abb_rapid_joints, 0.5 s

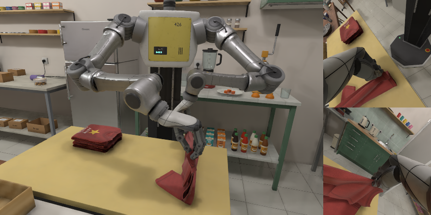R joints 51 29 -55 87 75 -41 -21, 685 40 164, 9 28 -96, 30 91 29, 0, tips 17 40 136, 26 53 136, 6 56 137, -11 51 131. L joints 43 40 -75 132 53 -79 -13, 377 71 99, 11 34 -94, 29 89 35, 0, tips 18 -47 134, 26 -53 135, 7 -54 135, -11 -51 131. Torso joints 849. Base. Camera 1211 -83 472, -95 4 -31, 4 100 2
T_ROB_R: MoveAbsJ [51.1,29.2,-55.3,87.3,74.6,-41.3,-20.8], vmax, fine, tool0;
T_ROB_R: g_MoveTo 0.0;
T_ROB_R: Set_thumb [16.7,39.9,135.5];
T_ROB_R: Set_index [26.0,53.5,135.5];
T_ROB_R: Set_middle [5.9,56.1,136.7];
T_ROB_R: Set_ring [-11.4,51.3,130.9];
T_ROB_L: MoveAbsJ [42.6,40.1,-75.5,131.8,53.5,-78.9,-13.1], vmax, fine, tool0;
T_ROB_L: g_MoveTo 0.0;
T_ROB_L: Set_thumb [18.0,-47.2,134.1];
T_ROB_L: Set_index [25.5,-53.0,135.4];
T_ROB_L: Set_middle [6.9,-54.0,135.4];
T_ROB_L: Set_ring [-11.1,-51.4,131.4];
Set_torso [848.9];
Set_base [0.0,0.0,0.0];

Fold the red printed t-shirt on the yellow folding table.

T_ROB_R: MoveAbsJ [50.0,28.5,-54.0,87.2,75.7,-38.8,-22.9], vmax, fine, tool0;
T_ROB_R: Set_thumb [21.5,77.9,117.7];
T_ROB_R: Set_index [19.3,33.5,125.8];
T_ROB_R: Set_middle [5.5,43.8,130.4];
T_ROB_R: Set_ring [-11.4,51.1,130.9];
T_ROB_L: MoveAbsJ [44.1,38.2,-77.6,131.7,51.5,-83.4,-10.2], vmax, fine, tool0;
T_ROB_L: Set_thumb [22.0,-78.1,118.1];
T_ROB_L: Set_index [19.6,-33.6,126.2];
T_ROB_L: Set_middle [5.8,-44.7,130.2];
